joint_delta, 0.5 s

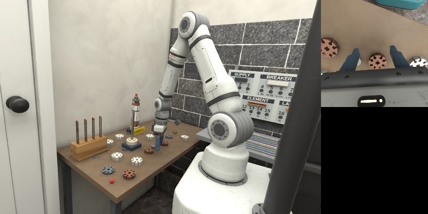R joints 27 28 134 1 18 -41, 389 -170 50, 0 1 -100, -22 97 1, 68. Torso joints 449. Base. Camera 42 585 450, 42 -88 -23, -89 -45 9

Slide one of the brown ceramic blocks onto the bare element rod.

R445528431502538465500 B500500500
